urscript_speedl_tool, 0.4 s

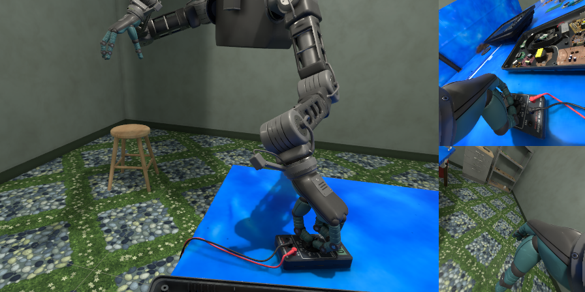R -329 57 997, 0 100 0, -77 0 -63, 96, tips 15 -12 123, 21 106 124, 4 106 125, -13 107 122. L 192 355 415, -1 100 0, -70 0 72, 0, tips 18 -36 106, 20 -53 107, 7 -45 63, -10 -43 55. Base. Camera 380, 1 36 93, 100 -4 0

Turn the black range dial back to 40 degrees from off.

speedl(in_tool([0.000, 0.000, 0.000, 0.00, 0.00, 0.00]), a=5) # right
rq_move(0) # right
set_thumb([0.000, 0.000, 0.000]) # right
set_index([0.000, 0.000, 0.000]) # right
set_middle([0.000, 0.000, 0.000]) # right
set_ring([0.000, 0.000, 0.000]) # right
speedl(in_tool([0.000, 0.000, -0.016, 0.00, 0.00, 0.00]), a=5) # left
rq_move(248) # left
set_thumb([-0.005, 0.037, 0.015]) # left
set_index([-0.001, -0.030, 0.015]) # left
set_middle([0.000, 0.000, 0.000]) # left
set_ring([0.000, 0.000, 0.000]) # left
set_base([0.000, 0.000, 0.000])
